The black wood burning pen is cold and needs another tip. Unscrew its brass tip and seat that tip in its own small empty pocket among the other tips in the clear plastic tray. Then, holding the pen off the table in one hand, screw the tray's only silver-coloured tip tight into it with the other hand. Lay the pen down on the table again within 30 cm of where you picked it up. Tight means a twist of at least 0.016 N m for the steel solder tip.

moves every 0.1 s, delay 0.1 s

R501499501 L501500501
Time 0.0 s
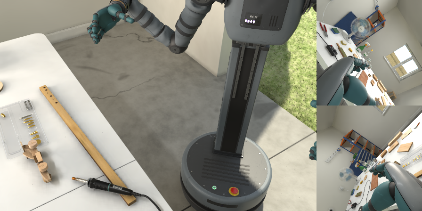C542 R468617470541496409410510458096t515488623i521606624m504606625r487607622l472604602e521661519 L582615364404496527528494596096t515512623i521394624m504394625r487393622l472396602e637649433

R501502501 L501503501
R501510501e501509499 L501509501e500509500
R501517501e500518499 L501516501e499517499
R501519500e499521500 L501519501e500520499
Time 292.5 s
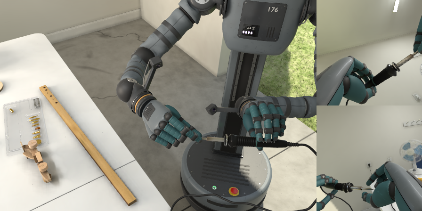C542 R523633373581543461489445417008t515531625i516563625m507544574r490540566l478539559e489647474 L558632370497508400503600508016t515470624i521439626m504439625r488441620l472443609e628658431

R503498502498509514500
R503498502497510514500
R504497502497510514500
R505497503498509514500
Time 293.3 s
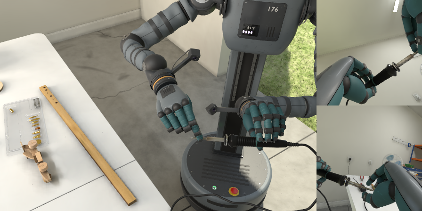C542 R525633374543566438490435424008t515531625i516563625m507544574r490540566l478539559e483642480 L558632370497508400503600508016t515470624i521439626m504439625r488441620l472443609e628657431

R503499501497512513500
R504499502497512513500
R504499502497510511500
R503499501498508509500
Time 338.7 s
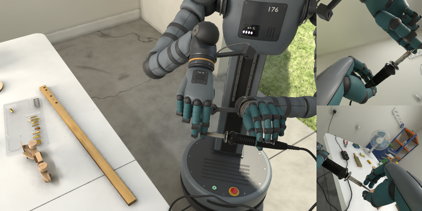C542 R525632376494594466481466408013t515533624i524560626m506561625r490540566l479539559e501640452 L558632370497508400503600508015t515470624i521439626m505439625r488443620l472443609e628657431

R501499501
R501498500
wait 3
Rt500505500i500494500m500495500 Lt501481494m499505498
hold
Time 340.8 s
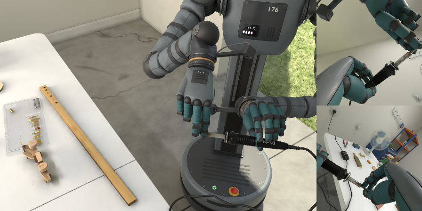C542 R525632376494594466480466408000t515538624i524553626m507553625r491540558l479540553e501640452 L558632370497508400503600508016t514470624i521439625m503439625r487443621l472443609e628657431

R501502500
Rr499501499l500501498
hold
hold
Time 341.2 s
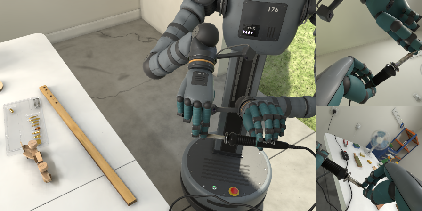C542 R525632375494594466480466408000t515538624i524553626m507553625r490542556l478542551e501640452 L558632370497508400503600508016t514470624i521440625m503439625r487443621l472443609e628657431

Rr500501499
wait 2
R501500500503500500500 Lr501502499
R501500500506500499500
R501500499506500499500
R500500499506500499500
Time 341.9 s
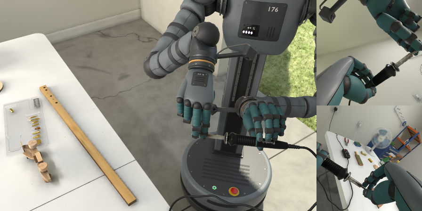C542 R525633375495596472480471406000t515538624i524553626m507553625r490542556l478542551e502638450 L558632370497508400503600508016t514470624i521440625m503439625r488442620l472443609e628657431

hold
R501499501501500500500
hold
Rt502510497i498494498m499498499
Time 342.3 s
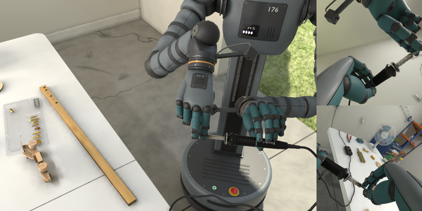C542 R525633375496597476480476405000t515538624i524553626m507553625r490542556l478542551e502637449 L558632370497508400503600508016t514470624i521440625m503439625r488442620l472443609e628657431

hold
R501499501502500500500 Lt504480494
R501499500505500499500
R501500499508500499500
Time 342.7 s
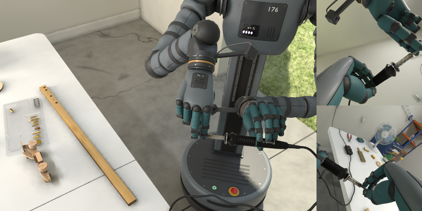C542 R525633375496598479480479404000t515538624i524553626m506553625r490542556l478542551e503636448 L558632370497508400503600508016t514470624i521440625m503439625r488442620l472443609e628657431

R500500499510500499500
R501499500509499499500
R501499500506499499500
R501499501503500499500
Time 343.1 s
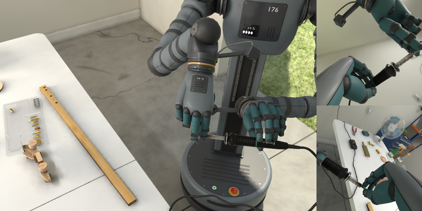C542 R525633375498600492480492402000t516538624i524553626m506553625r490542556l478542551e505631444 L558632370497509400503600508016t514470624i521440625m503439625r488442620l472443609e628657431

hold
R501500501
Rt500507498m500497499
Rr500500501l500500501
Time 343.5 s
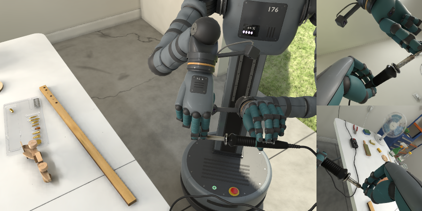C542 R525633375499600493480493402000t516542623i524551625m506552624r490542556l478542551e505631444 L558632370497508400503600508016t514470624i521440625m503439625r488442620l472443609e628657431

Rl500499502
R500500501t500505498m500498499
Rt500506498i499495498l501500500
R500500501r500501499 Lt505479493i499509497m501504499r500502499
hold
Rl500500499
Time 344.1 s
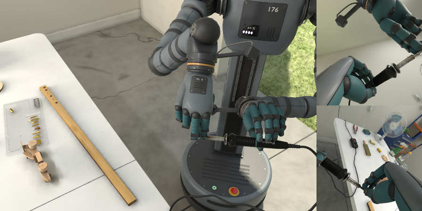C542 R525633375499600493480493402000t515542623i524550625m506551624r490543557l479542552e505631444 L558632370497508400503600508016t514470624i521440625m504439626r488442620l472443609e628657431

hold
R501499501
R501496501
R501492501t500505498i499496499
R501492502498499499500t500499499i500502500m500503500r500498502l500499501
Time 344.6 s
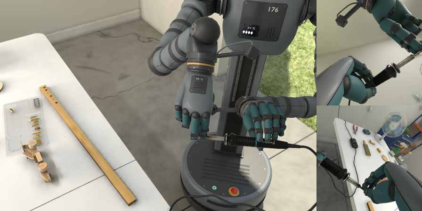C542 R525632375499600493480493402000t515542623i524550625m506551624r490543556l478542551e505630444 L558632370497508400503600508016t514470624i521440625m504439626r488442620l472443609e628657431

R501494503496499497500t500491501i500508500m501510501r500496505l501498506
R500496503493498495500t500487501i500512500m501513501r500498508l501498505
R499498503490496493500i500512500r500499507
R498501504488496491500l500500502
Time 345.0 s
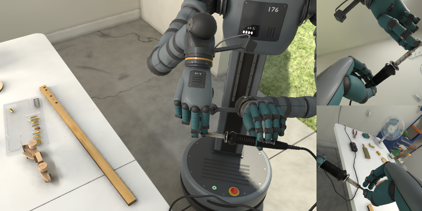C542 R525630375505599485482486403012t515533624i524559625m507561625r490540562l479539556e503634447 L558632370497508400503600508016t515469624i521439626m504439626r488443620l472443609e628657431

R498502504486496490500
R498502504486496490500r500500501l500500502
R499502504487495491500l500500502e493522523
R499502504487495491500e495521524
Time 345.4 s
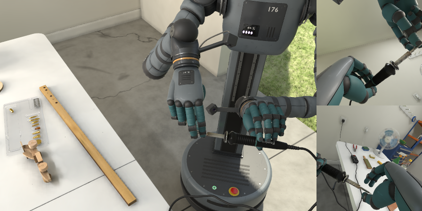C542 R524630376520592466485469406020t515529624i524564625m507564625r490540565l479539558e499645457 L558632370497508400503600508016t515469624i521439626m504439626r488443620l472443609e628658431

R499502504486496490500l500500502e499522524
R499502504486496490500
R499503503487496490500
R499503503488496491500
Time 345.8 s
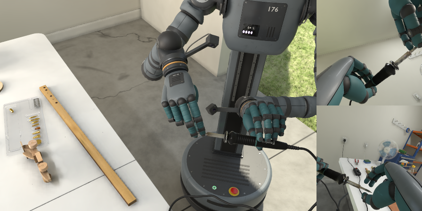C542 R524631376536579450485452414020t515529624i524564625m507564625r490540566l478539560e499654468 L558632370497508400503600508016t515469624i521439626m504439626r488443620l472443609e628657431

R500503502489496493500
R502502500493498496500 Lt503481494i500511496m500505498r499500500
R502502499497500498500
hold
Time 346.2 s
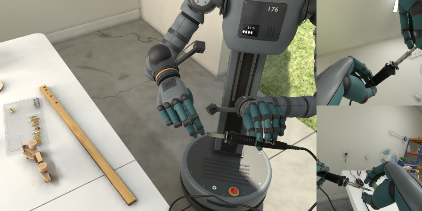C542 R524632376545568442484442420020t515529624i524564625m507564625r490540566l478539560e501659473 L558632370497508400503600508016t515469624i521439626m504439626r488443620l472443609e628657431

hold
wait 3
R503499501
hold
hold
